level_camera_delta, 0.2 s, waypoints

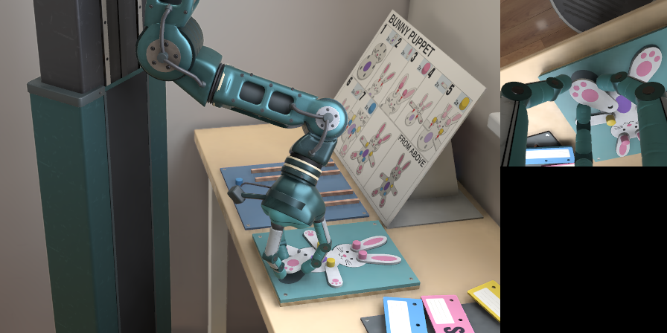R 87 792 1111, 0 100 0, 62 0 78, 34, tips 0 -25 152, 23 13 152, -22 13 152. Base. Camera 831, 1 48 88, 100 -3 0

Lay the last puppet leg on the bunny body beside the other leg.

R501508501500501500485t500502499i497498499m503498499 B500500500
